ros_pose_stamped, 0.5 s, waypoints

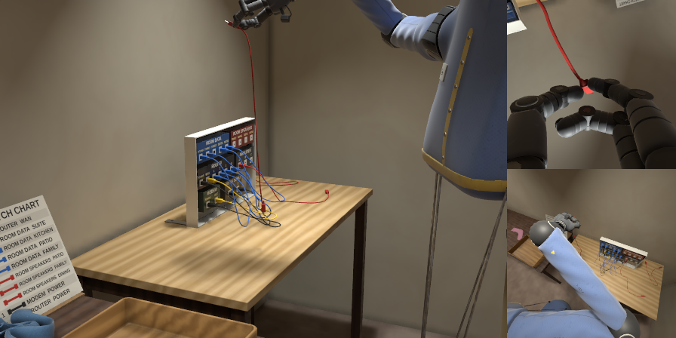R 647 -564 1567, 89 -11 -44, 33 82 47, 0, tips 0 -23 170, 15 3 173, -15 -25 119. Base. Camera 655 1443 1573, -3 -97 -23, -100 3 0
pose: {position: {x: 0.6472, y: -0.5643, z: 1.5669}, orientation: {x: 0.280, y: 0.801, z: 0.111, w: 0.517}}
gripper: {position: 0.0000}
thumb: {thumb_x: 0.0000, thumb_y: -0.0235, thumb_z: 0.1700}
index: {index_x: 0.0152, index_y: 0.0033, index_z: 0.1729}
middle: {middle_x: -0.0152, middle_y: -0.0254, middle_z: 0.1188}
base: {forward: 0.0000, left: 0.0000, turn_left: 0.000}

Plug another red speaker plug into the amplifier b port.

pose: {position: {x: 0.6436, y: -0.5648, z: 1.5731}, orientation: {x: 0.278, y: 0.802, z: 0.108, w: 0.518}}
thumb: {thumb_x: 0.0000, thumb_y: -0.0083, thumb_z: 0.1645}
index: {index_x: 0.0152, index_y: -0.0227, index_z: 0.1551}
middle: {middle_x: -0.0152, middle_y: -0.0254, middle_z: 0.1186}
